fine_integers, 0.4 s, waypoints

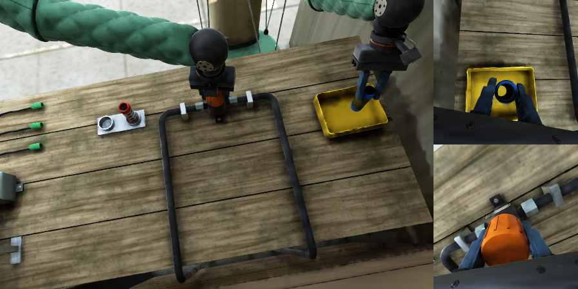R 590 -216 83, 0 1 -100, 31 95 1, 52. L 704 158 137, 51 -13 -85, -25 -97 0, 31. Camera 980 -245 809, -32 0 -95, 20 98 -6
58962,-21639,8279,-4937,-30975,-99,5242,70405,15829,13664,29340,-3711,8398,3063

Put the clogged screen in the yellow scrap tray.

58977,-21700,8307,-17184,-26237,20,4043,70404,15806,13673,29342,-3714,8404,2000
